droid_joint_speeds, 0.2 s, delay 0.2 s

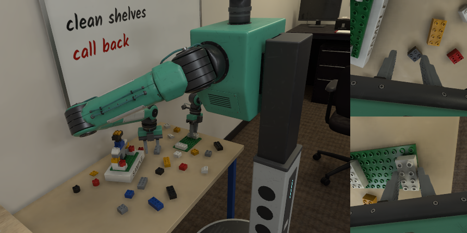R joints 71 48 -124 102 -109 36 -122, 442 -246 32, -2 23 -97, 5 -97 -23, 32. L joints 65 34 -104 111 58 -72 38, 435 108 112, 1 -1 -100, -73 -68 0, 44. Torso joints 772. Base. Camera -375 888 817, 58 -69 -43, -79 -62 -6

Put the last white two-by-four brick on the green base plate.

[-0.06, -0.04, 0.00, -0.09, 0.03, -0.05, -0.05, 0.80, 0.00, -0.01, 0.00, -0.02, 0.01, 0.00, -0.01, 0.60, -0.001, 0.000, 0.000, 0.00]
